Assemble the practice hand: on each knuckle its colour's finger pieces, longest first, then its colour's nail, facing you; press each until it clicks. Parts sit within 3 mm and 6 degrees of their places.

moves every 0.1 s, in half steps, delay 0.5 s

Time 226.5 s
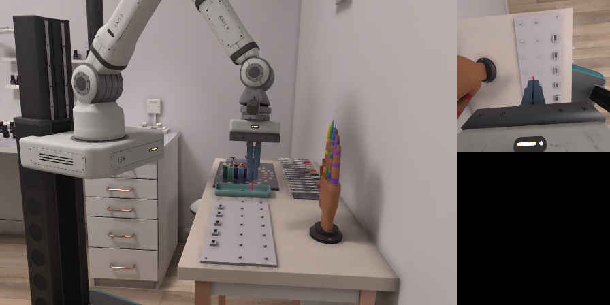C512 R516553462499598478400500504001e459430503

R589470529484500501500
R574484515490500501500
R554494504
R527498500
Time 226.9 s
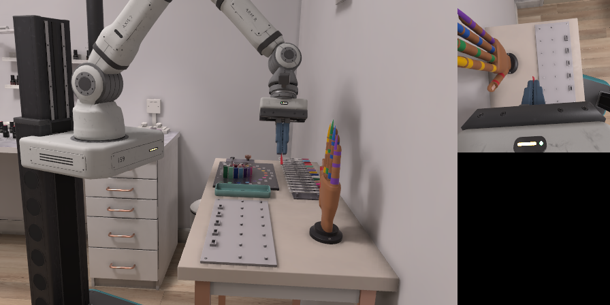C512 R534541474498591459400500505001e464430516

hold
hold
R500500500
R502502499
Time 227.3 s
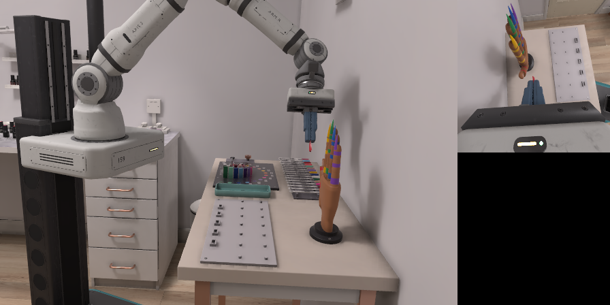C512 R551535479497587450400500505001e473436522

R506510494
R511518488
R513520488
R510516491
R505520490
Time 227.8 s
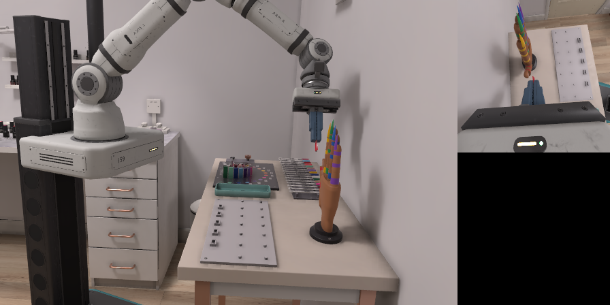C512 R553535479497587450400500505001e475438522

R504524486
R504520486
R501514491
R500512492
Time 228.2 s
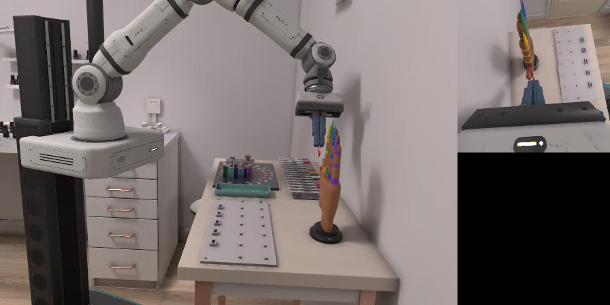C512 R555538477497587450400500505001e477441521

R501516489
R501518489
R500524485
hold
